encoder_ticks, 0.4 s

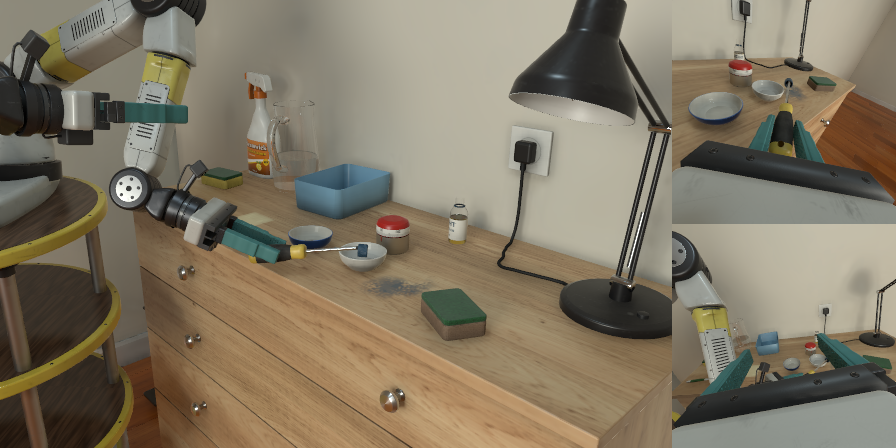R joints 37 9 -2 143 86 75 17, 485 -164 292, 66 74 -16, 75 -65 9, 110. L joints -9 60 20 129 22 -81 155, 634 -68 42, 93 -11 -36, -12 -99 0, 32. Camera 795 -1042 445, -5 94 -34, 100 5 0
2470,2154,2023,3675,3025,2898,2242,110,1940,2725,2278,3517,2293,1131,3816,32

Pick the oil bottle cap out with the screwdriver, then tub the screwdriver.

2471,2154,2023,3675,3025,2898,2242,110,1933,2725,2285,3523,2284,1147,3807,23
